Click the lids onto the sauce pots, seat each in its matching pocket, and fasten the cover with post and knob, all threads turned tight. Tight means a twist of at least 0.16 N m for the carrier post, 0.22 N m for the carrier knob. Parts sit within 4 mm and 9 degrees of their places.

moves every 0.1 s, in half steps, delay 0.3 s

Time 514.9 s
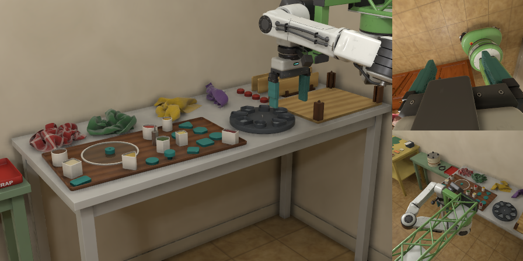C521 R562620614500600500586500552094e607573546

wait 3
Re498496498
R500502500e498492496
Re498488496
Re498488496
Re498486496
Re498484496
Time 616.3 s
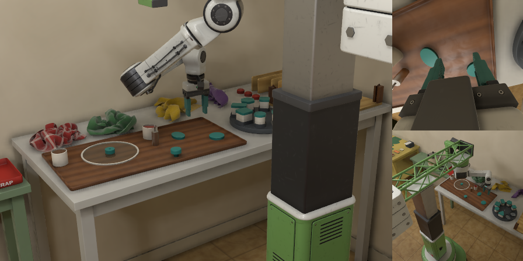C521 R493679757500600501591500541060e449622690

R464550477500492500500
R485536489
R498518496
hold
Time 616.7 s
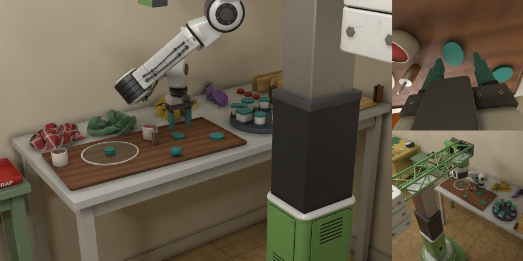C521 R478689747500600500585500552060e447622672

hold
hold
R500508502
R500514502
R502516500
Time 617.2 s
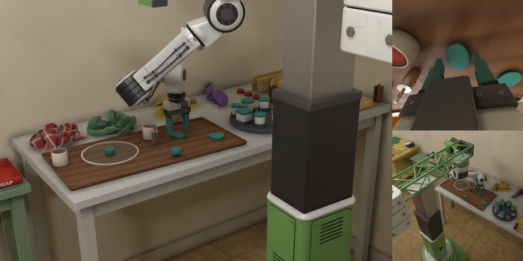C521 R477693746500600500585500553060e448623669

R500514498500498500476
R500510500
R500504500
hold
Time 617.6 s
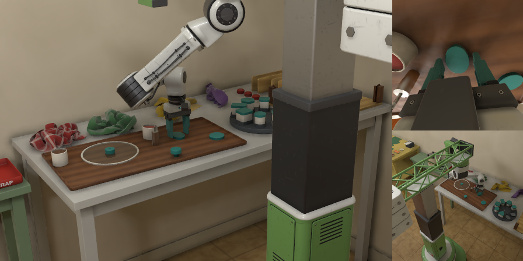C521 R478695746500600500585500553060e448624670

hold
R500500500
hold
hold
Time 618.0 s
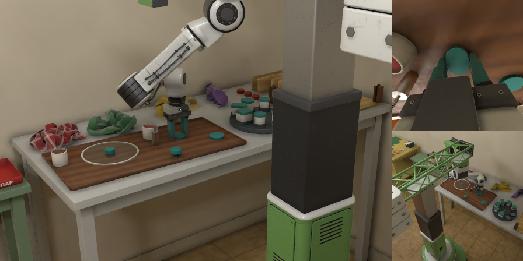C521 R477696746500600500584500554048e449625669

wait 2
R500488500
R498472500
R492448499500492500500
R482436498500484500500
R470442497500476500500
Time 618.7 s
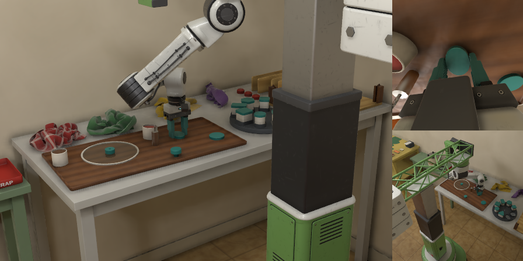C521 R477695747500600500585500553047e449625669

R460458498500468500500
R456474498500462500500
R453482496500462500500
R453486496498462500500e497496488
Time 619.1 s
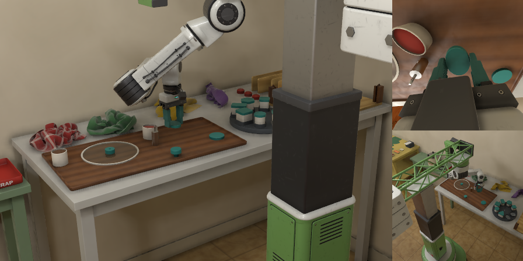C521 R473683746500600500577500564047e446622668

R454486498500462500500
R454488498500462502500
R455492496500462502500
R457498496500464500500
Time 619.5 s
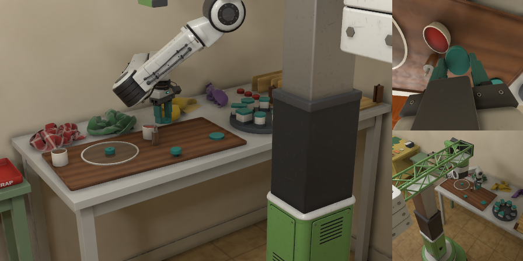C521 R463679745500600500556500583047e446622664

R462502497500468500500
R474508498500478500500
R486514499500488500500
R494510501
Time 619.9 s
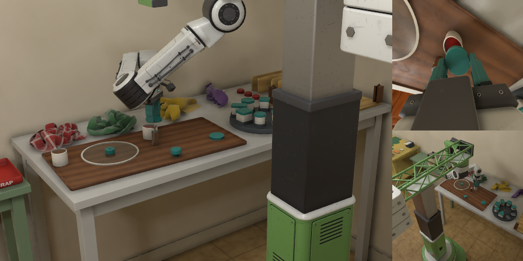C521 R453678745500600500531500595047e447622662

R498504500
hold
hold
hold
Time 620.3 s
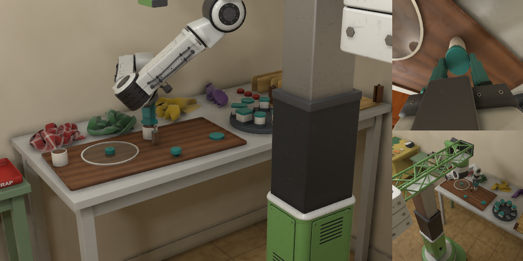C521 R451680745500600500523500597047e448624662

R500508500
R500518500
R502522500
R502522500
R500522500e502502500
R500522500
